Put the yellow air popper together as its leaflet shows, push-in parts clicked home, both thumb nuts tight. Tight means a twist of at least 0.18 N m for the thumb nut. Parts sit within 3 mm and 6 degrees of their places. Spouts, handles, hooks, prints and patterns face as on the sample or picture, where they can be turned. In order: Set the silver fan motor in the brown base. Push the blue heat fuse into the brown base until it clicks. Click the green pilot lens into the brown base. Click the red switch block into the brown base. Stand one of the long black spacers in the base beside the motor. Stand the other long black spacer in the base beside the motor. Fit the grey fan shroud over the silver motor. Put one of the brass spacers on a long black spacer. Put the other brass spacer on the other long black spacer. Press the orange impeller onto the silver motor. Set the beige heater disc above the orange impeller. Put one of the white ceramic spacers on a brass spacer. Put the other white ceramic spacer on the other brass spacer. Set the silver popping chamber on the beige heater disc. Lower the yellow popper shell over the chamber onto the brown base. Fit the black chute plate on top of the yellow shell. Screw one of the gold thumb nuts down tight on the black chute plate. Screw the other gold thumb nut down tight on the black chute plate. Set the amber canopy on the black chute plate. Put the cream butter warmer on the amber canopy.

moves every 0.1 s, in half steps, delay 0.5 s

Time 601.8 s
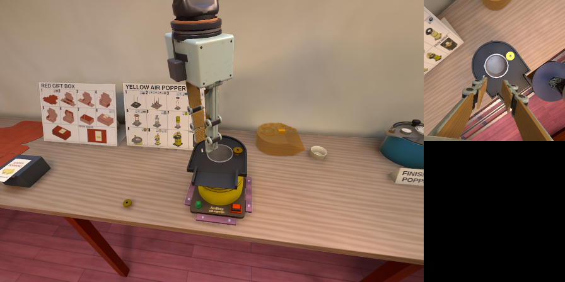C539 R485580347501600500571499429041e536421268

R388544485500444504500
R391546487500444504500
R395554489500444504500
R405566490500444504500
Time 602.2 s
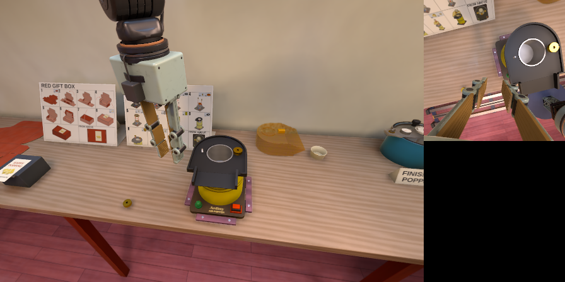C539 R462588344502600500593498464041e520429272

R419584490500444504500
R442592494502452505500
R468590496502466505500
R488572501502480505500
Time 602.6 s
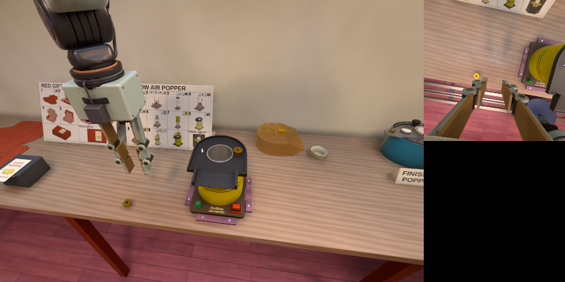C539 R441597341502600500600498500041e504440274

R499550502
R502528501501498503500
hold
hold
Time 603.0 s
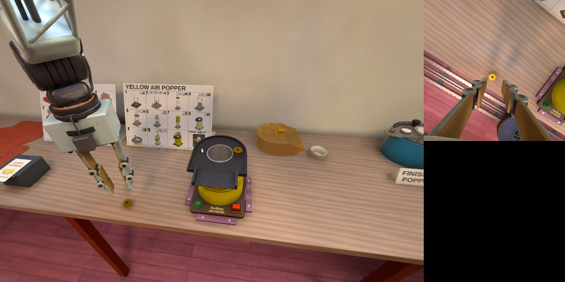C539 R428614340502600499594498534041e492453279

hold
hold
hold
R500512500
